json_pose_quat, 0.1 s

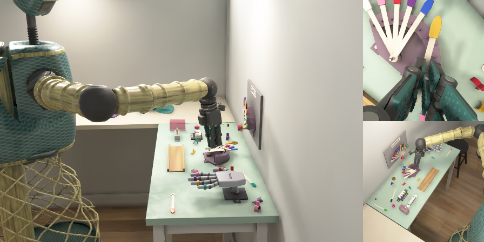R 674 -545 90, 17 1 -99, 10 -99 0, 8. Camera -7 -1924 677, 35 89 -31, 93 -37 -2
{"arm": {"position": [0.674, -0.545, 0.090], "rotation": [0.003, -0.995, -0.051, -0.086], "gripper": 0.008}}

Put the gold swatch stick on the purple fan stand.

{"arm": {"position": [0.689, -0.531, 0.091], "rotation": [-0.012, -0.989, 0.123, -0.085], "gripper": 0.005}}
